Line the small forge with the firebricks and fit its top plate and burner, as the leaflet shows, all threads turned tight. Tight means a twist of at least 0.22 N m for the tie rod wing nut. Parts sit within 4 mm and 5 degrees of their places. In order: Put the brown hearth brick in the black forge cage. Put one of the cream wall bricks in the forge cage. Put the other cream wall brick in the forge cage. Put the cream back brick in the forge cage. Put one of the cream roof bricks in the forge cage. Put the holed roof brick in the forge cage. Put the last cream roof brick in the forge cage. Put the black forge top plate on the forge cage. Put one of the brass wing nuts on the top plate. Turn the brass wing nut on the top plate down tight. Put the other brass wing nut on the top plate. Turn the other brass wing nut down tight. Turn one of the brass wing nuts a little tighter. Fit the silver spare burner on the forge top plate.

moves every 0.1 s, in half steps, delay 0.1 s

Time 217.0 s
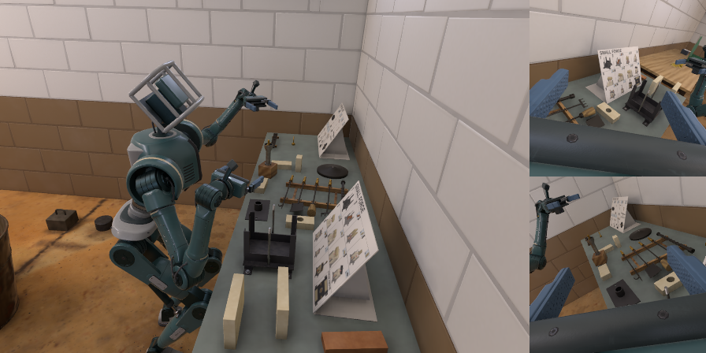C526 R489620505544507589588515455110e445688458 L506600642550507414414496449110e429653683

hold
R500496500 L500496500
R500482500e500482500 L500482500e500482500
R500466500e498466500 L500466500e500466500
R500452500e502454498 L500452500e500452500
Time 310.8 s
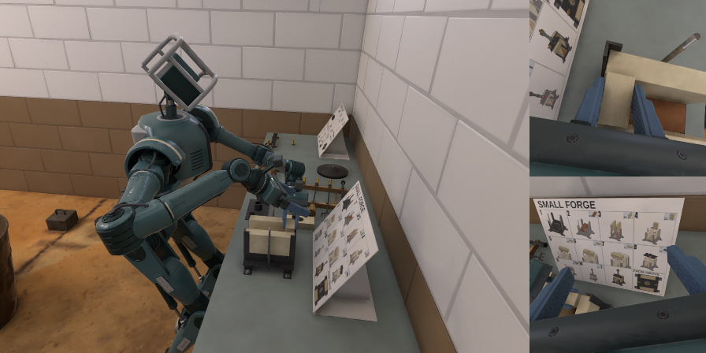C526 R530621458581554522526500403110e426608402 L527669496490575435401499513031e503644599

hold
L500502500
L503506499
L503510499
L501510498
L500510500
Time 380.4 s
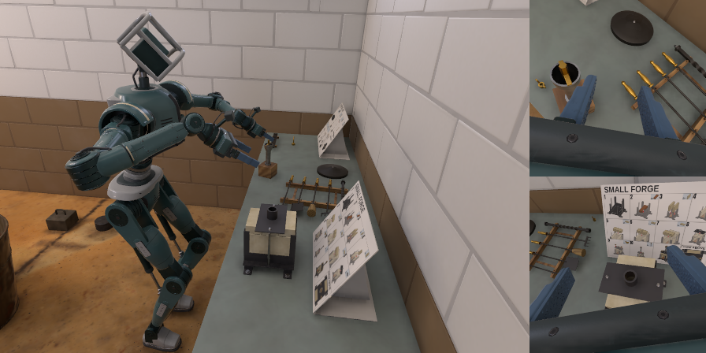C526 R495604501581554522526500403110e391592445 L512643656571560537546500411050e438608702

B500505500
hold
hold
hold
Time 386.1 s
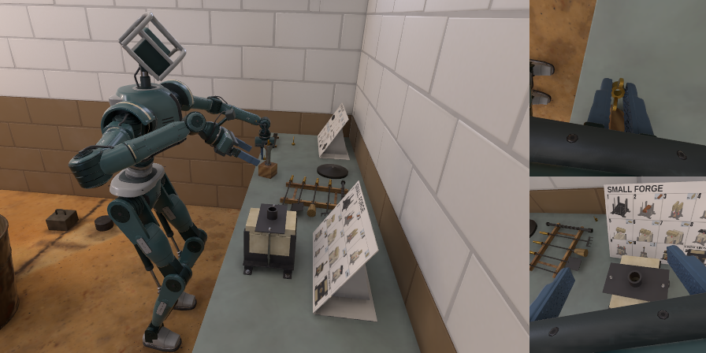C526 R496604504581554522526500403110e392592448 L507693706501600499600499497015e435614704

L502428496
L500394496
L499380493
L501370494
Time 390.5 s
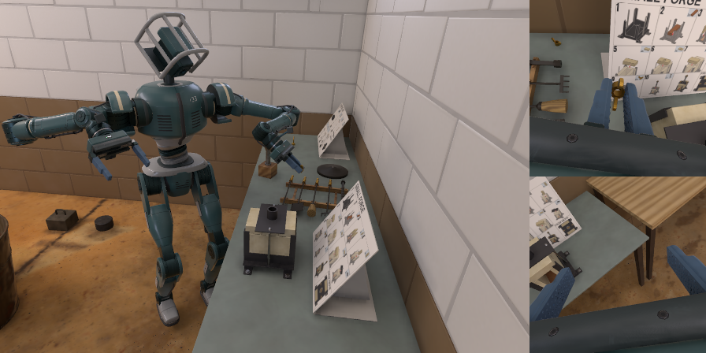C526 R406604469565554447437500422110e302592517 L540637543571561465455500411015e534606632

B503515441
B503514448
B502512454
B501510462
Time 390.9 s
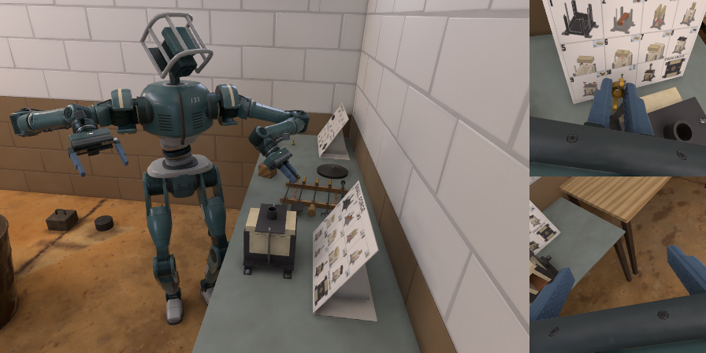C526 R389604472556554437425500434110e293592539 L533637523564561453441500419015e543606610

B501507471
B501505480
B501503488
hold
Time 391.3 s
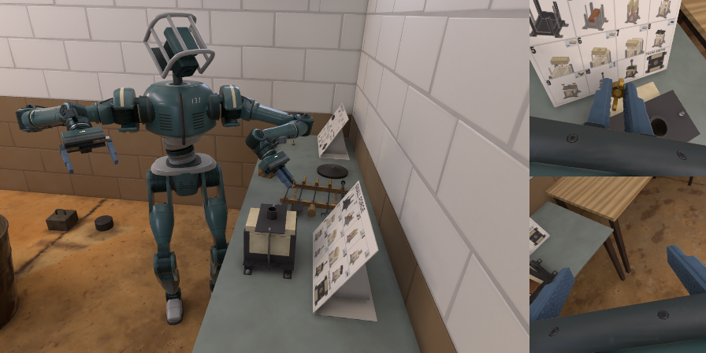C526 R381604475550554433420500440110e291592550 L528637514560561448435500424015e546606599

hold
hold
hold
L493506487504482510500
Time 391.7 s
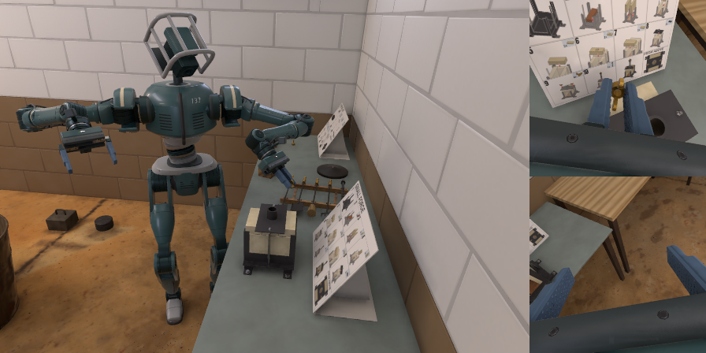C526 R381604475550554433420500440110e290592551 L528637513560561448434500425015e546606598

L486512474512462521500
L478518460516446531500e458502388
L471520453516436537500e454468383
L467518451511432540500e451456395
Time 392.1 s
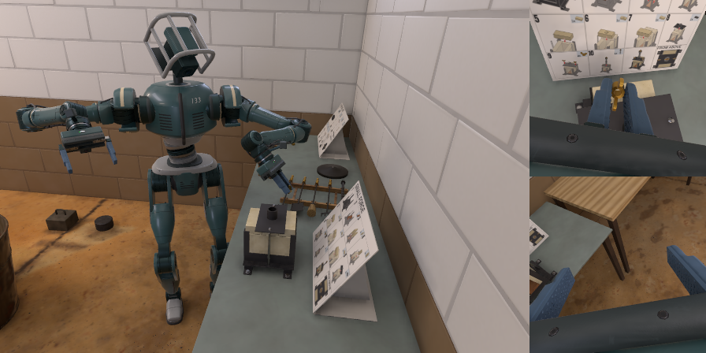C526 R381604475550555433420500440110e291592551 L525640507560575472459498409015e541608584

L464516451506430541500e449452410
L464518449501432544500e453452429
L463516444495432544500e454464441
L464518443489430544500e455492451
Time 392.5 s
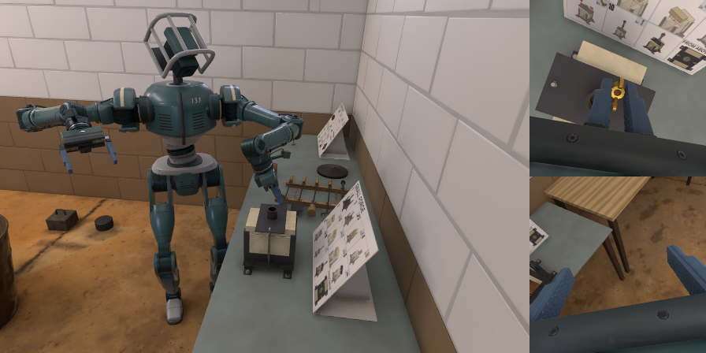C526 R381604475550555433420500440110e291592551 L518644496540591502510498401015e530598564

L465524447487432541500
L474536461484438538500
L483542474483446531500
L492536486484460521500
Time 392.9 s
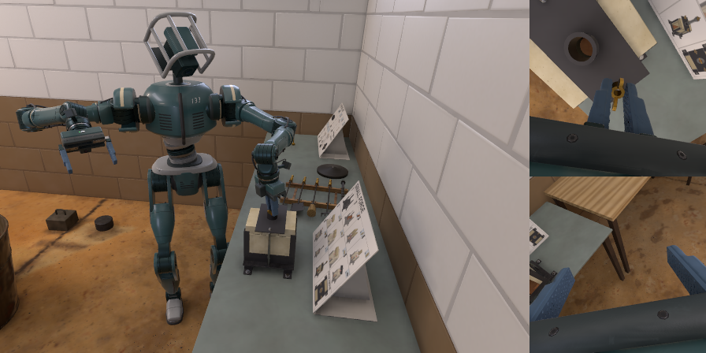C526 R381604475550554433420500440110e291592551 L511650487510599506556499417015e523599556

L496524493490474513500
L497512497494488506500
hold
L500500500500500500500
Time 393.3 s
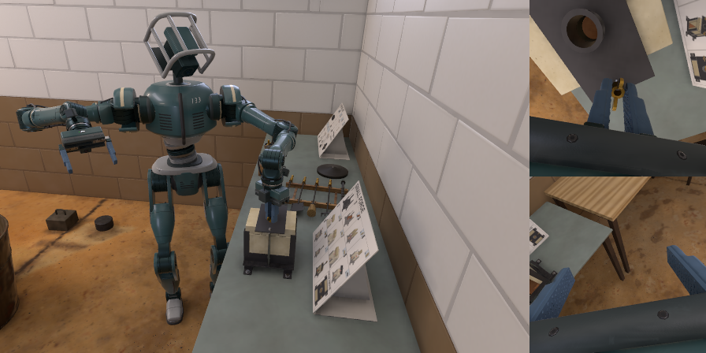C526 R381604475550554433420500440110e290592551 L510654485501600500569500427015e524603558

hold
hold
L496510496
L493520490499502501500
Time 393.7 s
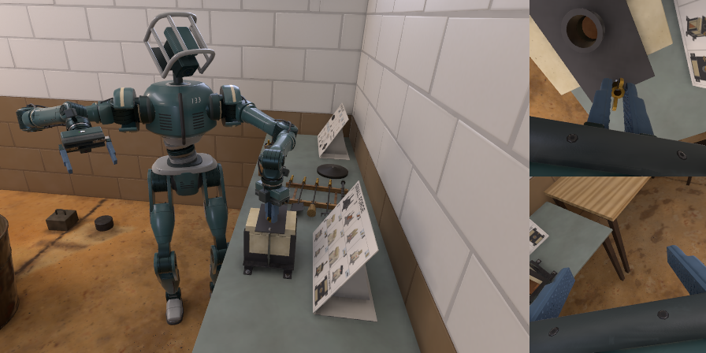C526 R381604475550554433420500440110e290592551 L510654485501600500569500427015e524604558

L493522490
L497518494
hold
hold
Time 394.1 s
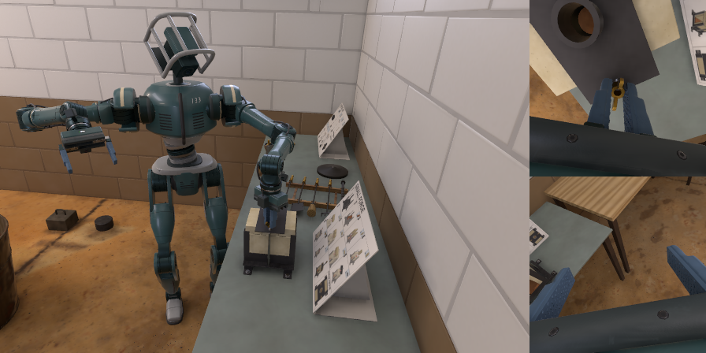C526 R381604475550554433420500440110e290592551 L508658483500600500568500427015e523605557

hold
L500502500
L500506500
L500508500
L500510500
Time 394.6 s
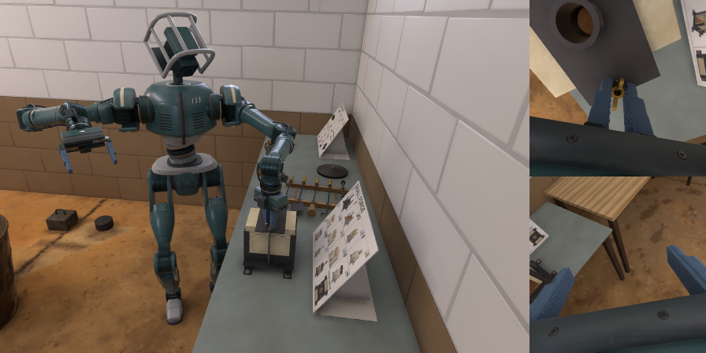C526 R381604475550554433420500440110e290592551 L508659483500600500568500427015e523606557

L500510500
L500510500
L499510501
L500500500
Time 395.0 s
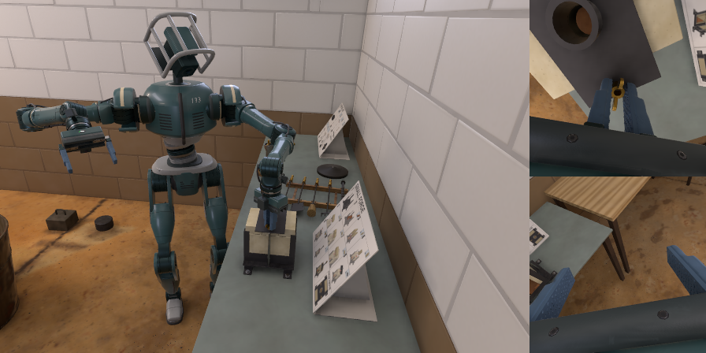C526 R381604475550554433420500440110e291592551 L508660483500600500568499427015e522606557

hold
hold
hold
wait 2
L499500501501540501500
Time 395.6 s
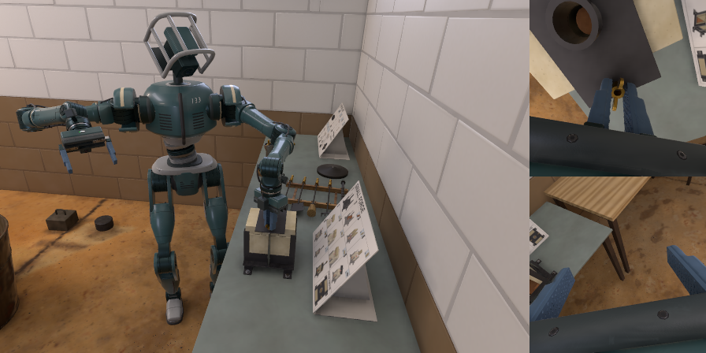C526 R381604475550554433420500440110e290592551 L508660483500600500568500427015e522606557

L500500500501582501500
L500500500501600501500
L500500500500600500500
L499500499500600500500
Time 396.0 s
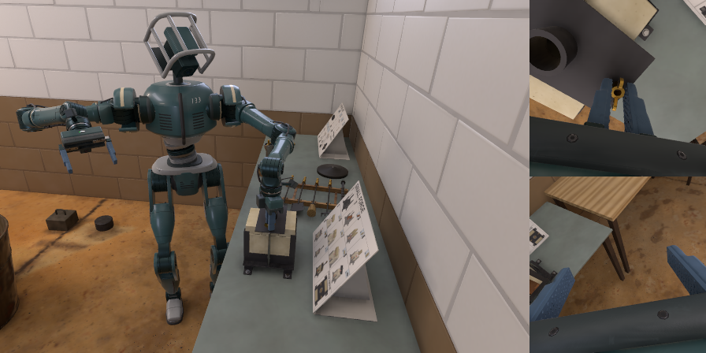C526 R381604475550554433420500440110e290592551 L508660483499600500519500402015e523605557

L497500500500600500500
L497500500500600500500
L497500500501600499500
L497500500501600499500
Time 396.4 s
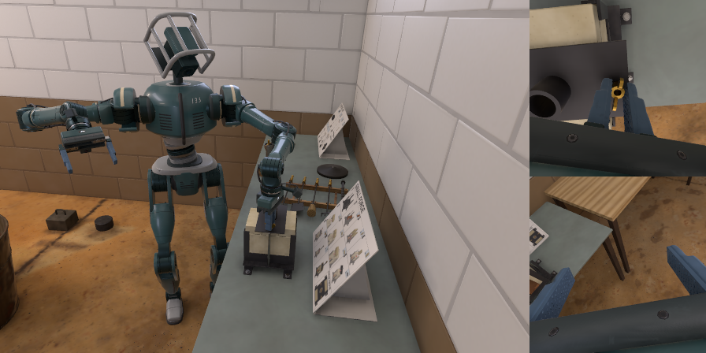C526 R381604475550555433420500440110e291592551 L508660483500600500449499414015e523604557

L497500500500602500500
L497500500501602501500
L497500500503594500500
L499498501500560500500
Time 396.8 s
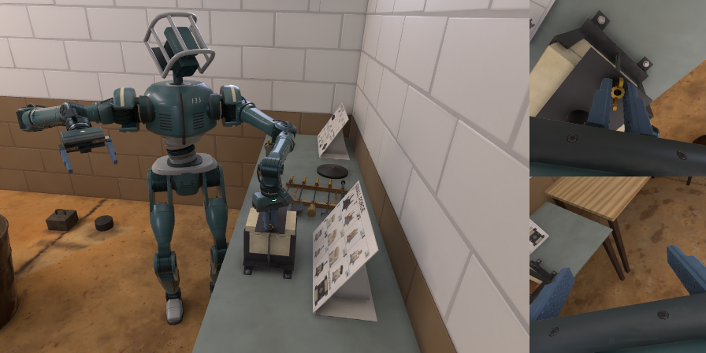C526 R381604475550554433420500440110e290592551 L508660483500600500404500470015e523603557

L499494501
hold
hold
L500498500500500500500
hold
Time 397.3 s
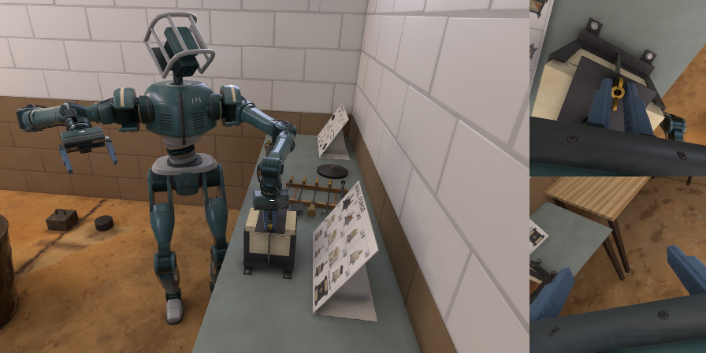C526 R381604475550555433420500440110e290592551 L508660483500600499401500488015e523603557

hold
hold
L499498501500500500517
hold
hold
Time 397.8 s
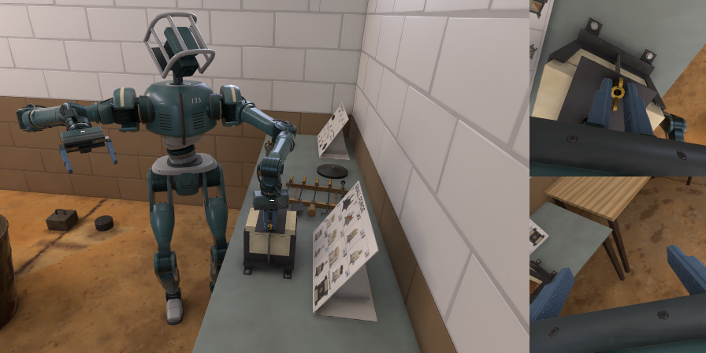C526 R381604475550555433420500440110e290592551 L508660483500600499401499488019e523603557

hold
hold
hold
L500498497
L497490494
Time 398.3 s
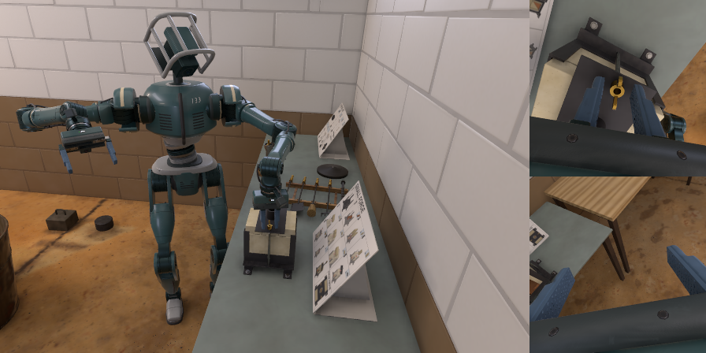C526 R381604475550554433420500440110e290592551 L508660483500600499401499488032e523603557

L492484486
L488490476
L482498473
L476500478
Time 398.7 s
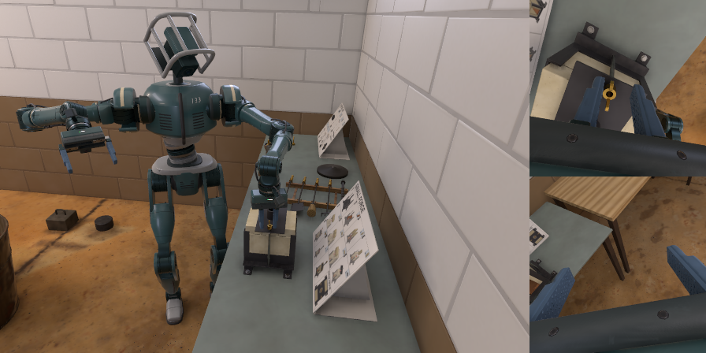C526 R381604475550554433420500440110e290592551 L506658479499600500401499488032e520602554

L475500491
L470500507
L470500521
L478500532
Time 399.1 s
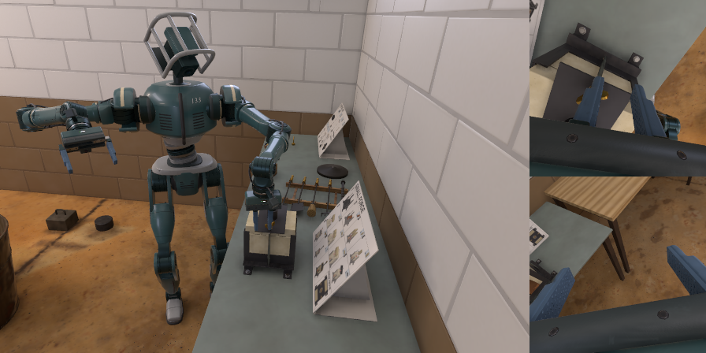C526 R381604475550555433420500440110e291592551 L501658479500600499401500488033e517602552

L491500539501498501500
L501502544
L514502537
L522502523
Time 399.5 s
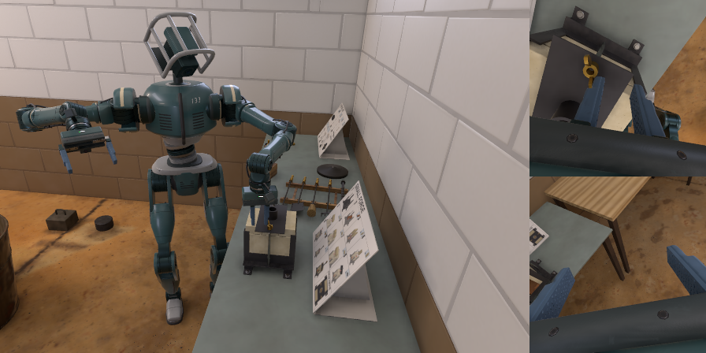C526 R381604475550554433420500440110e290592551 L500658486500600500401500488032e523603557

L527500507
L530500493
L527500479
L520500466
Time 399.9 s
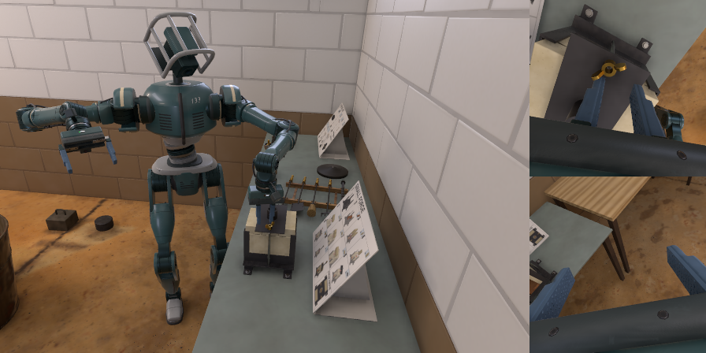C526 R381604475550554433420500440110e290592551 L505658487499600500401499488031e526603560

L509500461
L498500458
L486500466
L478500480
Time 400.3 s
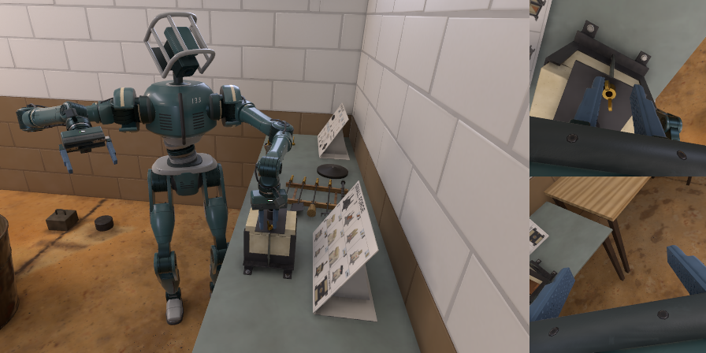C526 R381604475550555433420500440110e291592551 L506658479499600500401499487032e520602554

L473500493
L469500505
L470500521
L478500535
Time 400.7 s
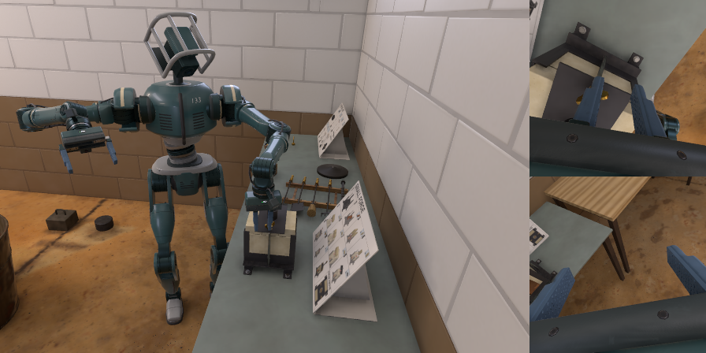C526 R381604475550555433420500440110e291592551 L501658479500600500401500488033e517602552

L491500539
L499502542
L514502534
L524502522
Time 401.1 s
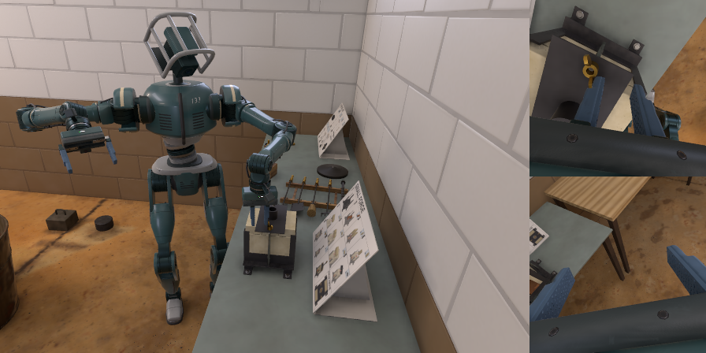C526 R381604475550554433420500440110e290592551 L500658486500600499401499488032e523603557

L528500506
L530500493
L527500485
hold
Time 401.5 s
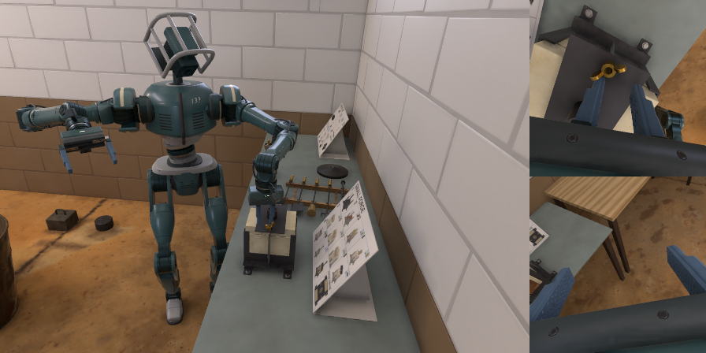C526 R381604475550554433420500440110e290592551 L505658487499600500401499488031e526603560

L506500494
hold
hold
L505500482
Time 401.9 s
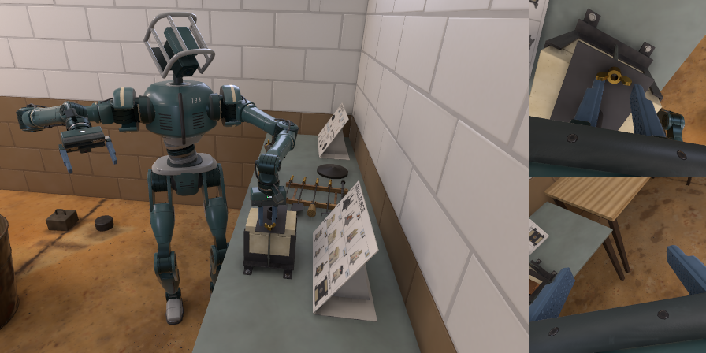C526 R381604475550554433420500440110e291592551 L506658486499600500401499487032e525603559

L505500465
L498500458
L486500463
L479500476
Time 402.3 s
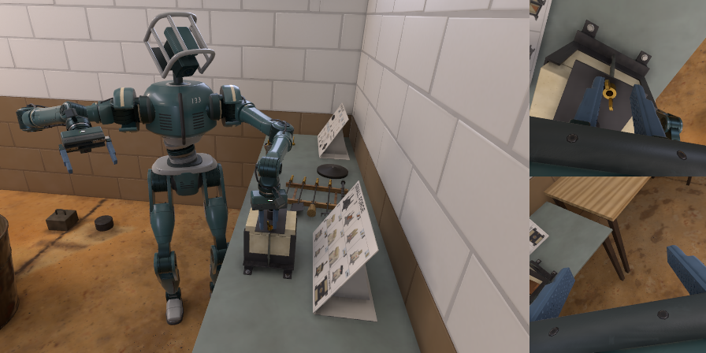C526 R381604475550555433420500440110e291592551 L506659480499600500401499487032e520602554

L473500490
L470500504
L470500518
L478500532
